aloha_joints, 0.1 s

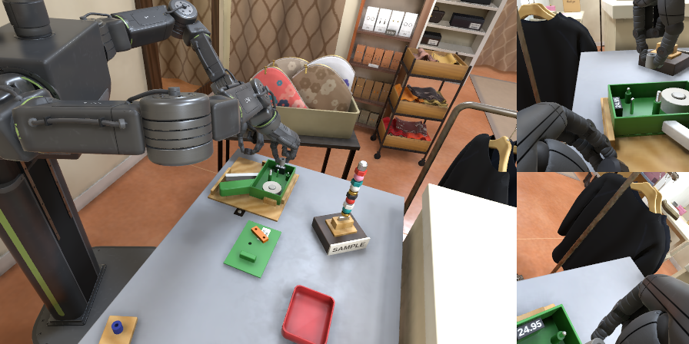R joints 102 20 -109 94 61 -66 85, 581 -14 95, 0 0 -100, 100 1 0, 5, tips 13 26 104, 14 50 106, 5 37 56, -8 34 51, -18 34 46. L joints 99 54 -125 114 46 -14 95, 497 104 39, -11 -61 -78, -98 17 1, 18, tips 13 -24 104, 20 -56 105, 6 -54 105, -8 -36 47, -18 -35 43. Torso joints 657. Base. Camera 439 -676 585, 9 77 -63, 100 -6 8
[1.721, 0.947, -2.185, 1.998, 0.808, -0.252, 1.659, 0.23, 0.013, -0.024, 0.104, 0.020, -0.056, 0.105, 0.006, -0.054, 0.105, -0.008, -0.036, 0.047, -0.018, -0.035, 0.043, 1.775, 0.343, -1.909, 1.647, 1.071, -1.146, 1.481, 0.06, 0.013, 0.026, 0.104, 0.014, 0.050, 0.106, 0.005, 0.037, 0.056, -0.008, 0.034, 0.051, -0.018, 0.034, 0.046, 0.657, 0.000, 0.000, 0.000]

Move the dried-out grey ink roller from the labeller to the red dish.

[1.721, 0.947, -2.186, 1.998, 0.809, -0.252, 1.658, 0.04, 0.015, -0.035, 0.100, 0.019, -0.048, 0.103, 0.006, -0.050, 0.104, -0.008, -0.036, 0.047, -0.018, -0.034, 0.043, 1.792, 0.541, -1.924, 1.744, 1.065, -1.075, 1.350, 0.00, 0.014, 0.030, 0.103, 0.014, 0.045, 0.104, 0.005, 0.037, 0.057, -0.008, 0.034, 0.051, -0.017, 0.034, 0.046, 0.657, 0.000, 0.000, 0.000]
